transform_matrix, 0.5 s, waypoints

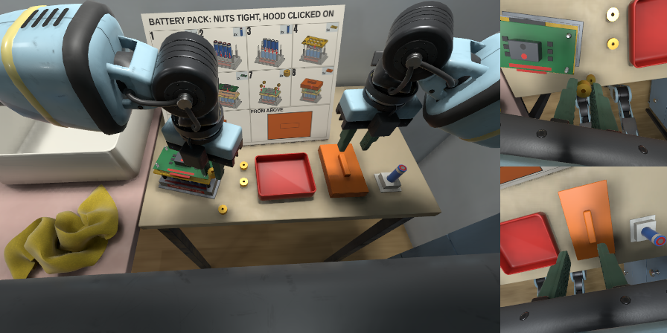R 461 -226 925, 1 -1 -100, 1 -100 1, 36. L 417 56 918, 1 0 -100, -38 -93 0, 18. Base. Head -3 58. Camera 184 -3 1296, 53 -3 -84, -5 -100 0
right matrix: 1.000 0.013 0.012 0.461 0.013 -1.000 -0.005 -0.226 0.012 0.005 -1.000 0.925; gripper: 0.036
left matrix: 0.927 -0.376 0.007 0.417 -0.376 -0.927 0.002 0.056 0.006 -0.004 -1.000 0.918; gripper: 0.018
base: 0.000 0.000 0.000
head: -0.051 1.006

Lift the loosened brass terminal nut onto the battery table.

right matrix: 1.000 0.013 0.013 0.461 0.013 -1.000 -0.004 -0.226 0.013 0.004 -1.000 0.926
left matrix: 0.170 -0.985 0.007 0.401 -0.985 -0.170 -0.001 0.007 0.002 -0.006 -1.000 0.889; gripper: 0.012
head: -0.050 1.004
